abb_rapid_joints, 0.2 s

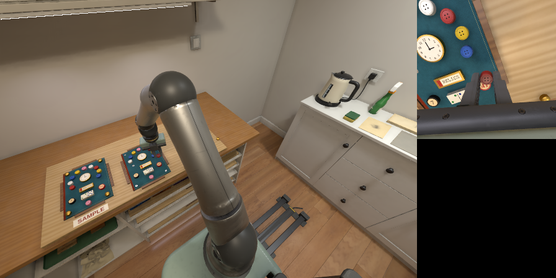R joints 0 35 7 101 -6 44 26, 562 46 70, -1 0 -100, -28 -96 0, 20. Torso joints 487. Base. Camera 0 105 700, 58 -39 -72, -56 -83 0
MoveAbsJ [0.5,35.2,7.3,101.2,-6.1,44.3,25.8], vmax, fine, tool0;
g_MoveTo 19.8;
Set_torso [486.8];
Set_base [0.0,0.0,0.0];

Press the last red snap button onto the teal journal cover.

MoveAbsJ [-4.1,38.3,8.7,95.7,-7.5,47.0,25.7], vmax, fine, tool0;
g_MoveTo 0.0;
